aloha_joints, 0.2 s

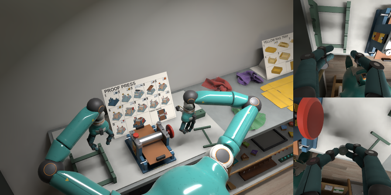R joints 144 102 -96 130 -65 93 -48, 370 -295 123, 0 -1 -100, 24 -97 1, 14, tips 0 -15 144, 12 16 146, -12 15 146. L joints 133 70 -67 102 -62 108 -28, 448 168 221, -1 1 -100, -12 -99 -1, 42, tips 0 30 145, 12 -29 147, -12 -29 147. Torso joints 376. Base. Camera -371 443 1177, 65 -42 -63, -54 -84 0
[2.324, 1.220, -1.174, 1.787, -1.090, 1.893, -0.491, 0.33, 0.000, 0.030, 0.145, 0.012, -0.029, 0.147, -0.012, -0.029, 0.147, 2.510, 1.785, -1.673, 2.263, -1.138, 1.619, -0.845, 0.11, 0.000, -0.015, 0.144, 0.012, 0.016, 0.146, -0.012, 0.015, 0.146, 0.376, 0.000, 0.000, 0.000]

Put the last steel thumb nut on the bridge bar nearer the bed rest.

[2.324, 1.221, -1.174, 1.788, -1.089, 1.893, -0.492, 0.33, 0.000, 0.030, 0.145, 0.012, -0.029, 0.147, -0.012, -0.029, 0.147, 2.512, 1.738, -1.602, 2.238, -1.096, 1.662, -1.162, 0.00, 0.000, 0.009, 0.131, 0.012, -0.005, 0.136, -0.012, -0.005, 0.137, 0.376, 0.000, 0.000, 0.000]
